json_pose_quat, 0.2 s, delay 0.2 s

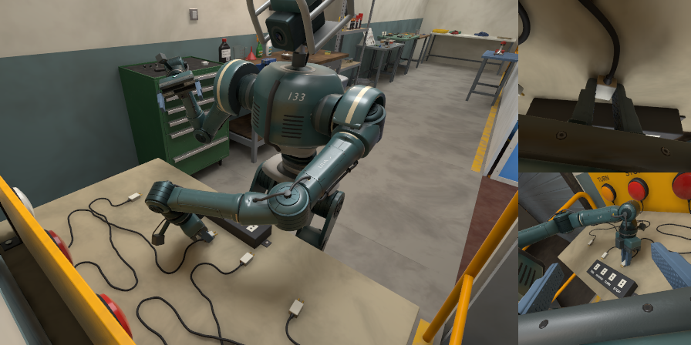R 241 -273 325, 53 80 -30, 75 -60 -28, 110. L 376 -36 18, -48 13 -87, -26 -97 0, 21. Base. Camera 753 439 611, -67 -52 -53, -63 77 4
{"right": {"position": [0.241, -0.273, 0.325], "rotation": [0.356, -0.759, -0.270, -0.474], "gripper": 0.110}, "left": {"position": [0.376, -0.036, 0.018], "rotation": [0.034, -0.958, 0.127, 0.256], "gripper": 0.021}, "base": [0.000, 0.000, 0.000]}

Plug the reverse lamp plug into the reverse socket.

{"left": {"position": [0.375, -0.035, 0.037], "rotation": [0.009, -0.961, 0.163, 0.221], "gripper": 0.000}}
